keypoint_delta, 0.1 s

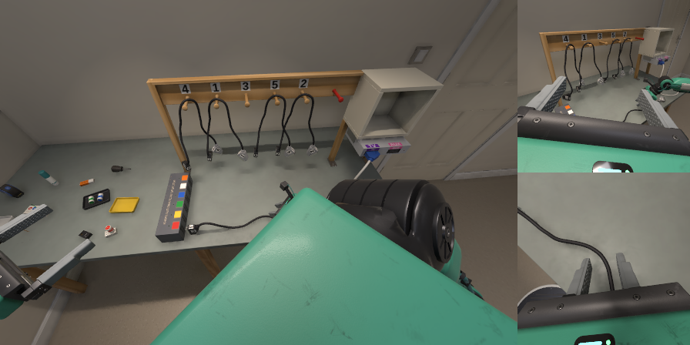R 69 723 425, -50 79 37, 58 -1 81, 38. L -355 332 156, 49 7 87, 86 16 -49, 110. Camera 803, 0 75 66, 100 0 0

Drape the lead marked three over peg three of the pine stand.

R493531504499500500499500500 L500500500500500500500500500
